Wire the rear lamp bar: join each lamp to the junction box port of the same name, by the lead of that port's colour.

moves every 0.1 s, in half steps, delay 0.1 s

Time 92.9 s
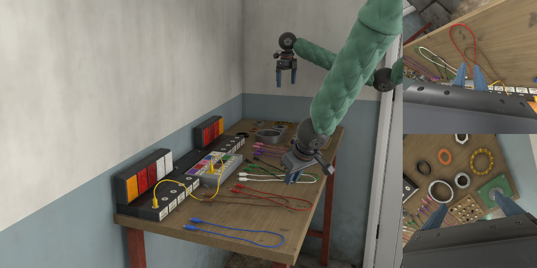C517 R602590739500600500573500568110e718582716 L566628528486586548410509458018e612473447

L505550518497528510500
L501532512498514506500
L502514504
L504502500
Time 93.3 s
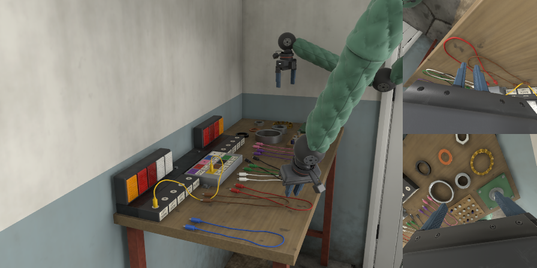C517 R602590739500600500573500568110e718582716 L567640533491587549402500482018e607484449

hold
hold
hold
hold
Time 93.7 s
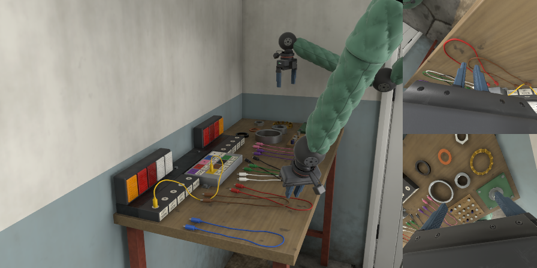C517 R602590739500600500573500568110e718582716 L567641533491587549402500482018e606485449

hold
L502496500
hold
hold
hold
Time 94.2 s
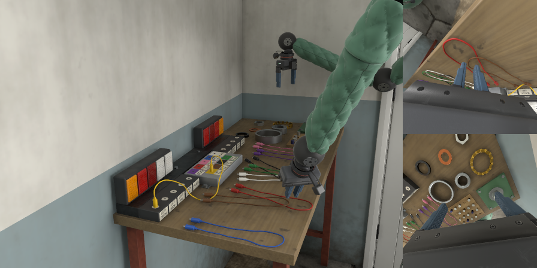C517 R602590739500600500573500568110e718582716 L567641533491587549402500482018e606485449

L501504514
L498512530
L498518538
L498518534
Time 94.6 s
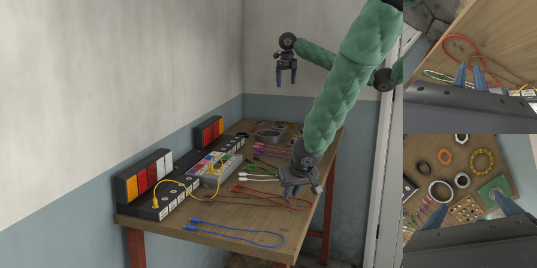C517 R602590739500600500573500568110e718582716 L566644538491587549402500482018e602487453

L501522522
L503524508
L504518502
L504510498
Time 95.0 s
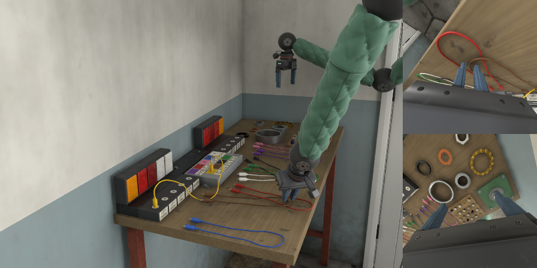C517 R602590739500600500573500568110e718582716 L566649541491587549402500482018e599490456

L502502498
hold
hold
L502496500500500500496
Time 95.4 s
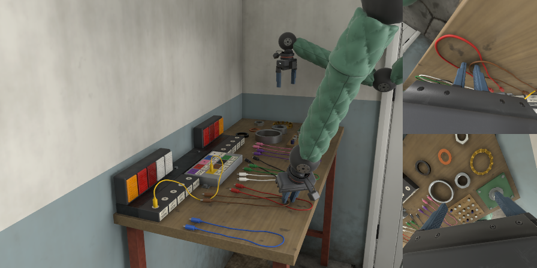C517 R602590739500600500573500568110e718582716 L566650540491587549402500481018e599492456

hold
L504496500500500500496
L504498500500500500496
hold
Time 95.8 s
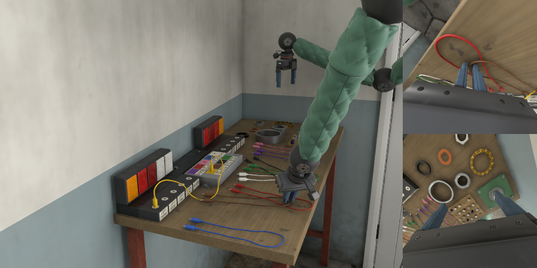C517 R602590739500600500573500568110e718582716 L566650541491587549402500481009e599492456

L502496500500500500497
hold
L502496500500500500497
hold
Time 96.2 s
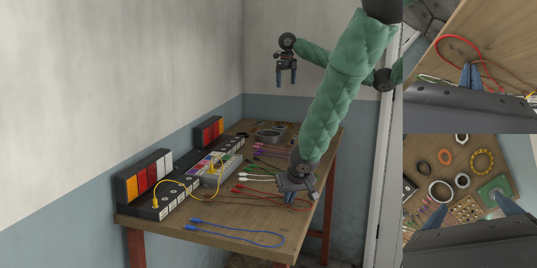C517 R602590739500600500573500568110e718582716 L566650541491587549402500481002e599492456

hold
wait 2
L504472500500500502505
L506444500
L506414498500502500500
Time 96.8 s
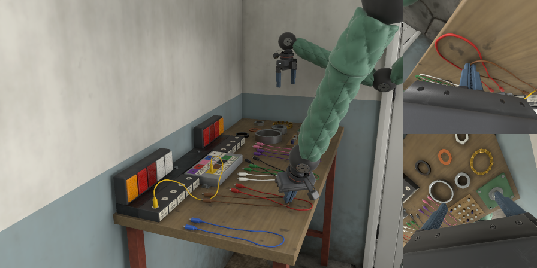C517 R602590739500600500573500568110e718582716 L566648541491587549402500481002e599491456

L508394499
L506378500500508500505
L508368497500514500500
L510364497500518500500e564430466
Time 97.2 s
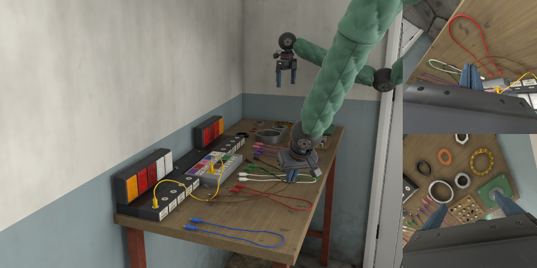C517 R602590739500600500573500568110e718582716 L567628540492587549401499484003e605473453

L510362495500518500500e568436466
L512364495500520498500e568444468
L512362493500522498500e570448469
L514364493500522500500e570456471
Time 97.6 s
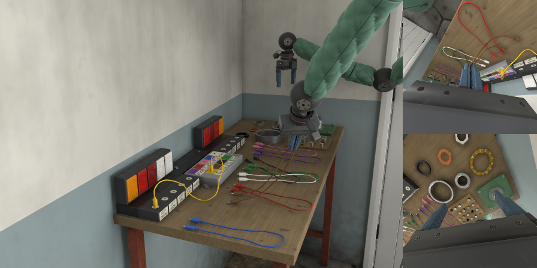C517 R602590739500600500573500568110e718582716 L568600539498587549400500497003e621455447

L513362491500522500500e570460473
L517364483502522500500
L518374469502520500500
L518396437502520500500
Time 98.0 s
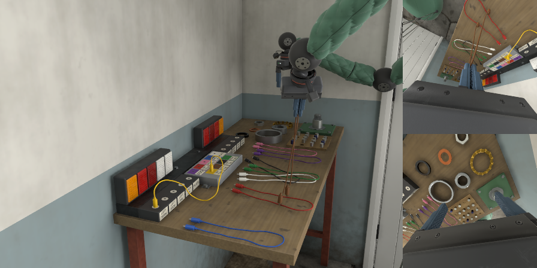C517 R602590739500600500573500568110e718582716 L571572537506587549401500512003e639444441

L518430409502518498500
L514466399502514498500
L512492405500508500500
L509506425498504500500
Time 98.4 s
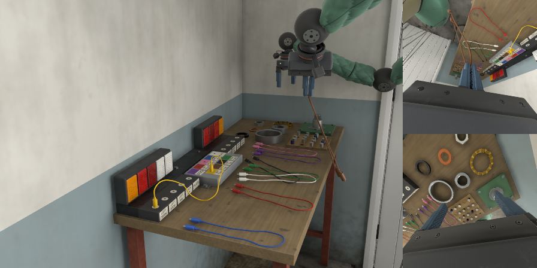C517 R602590739500600500573500568110e718582716 L574557521512586549403500524003e657441434

L507504449
L504500474
L503498492500500500500
hold
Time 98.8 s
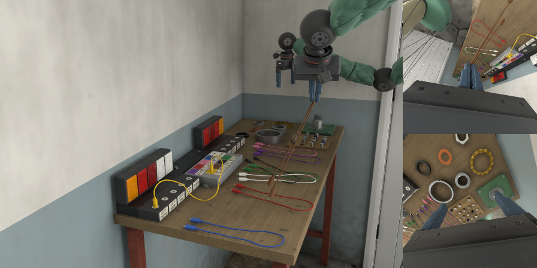C517 R602590739500600500573500568110e718581716 L575558509513587548403500526003e663442432

hold
hold
L504496498
L506496498
